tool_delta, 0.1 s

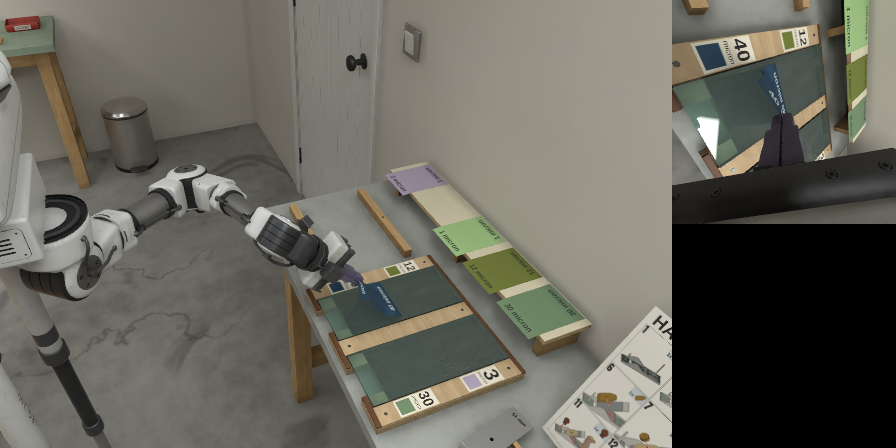R 45 787 825, 65 72 27, 66 -70 27, 0. Base. Camera 1732, 0 62 79, 100 -1 0

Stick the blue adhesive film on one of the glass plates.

R500493499500500500500
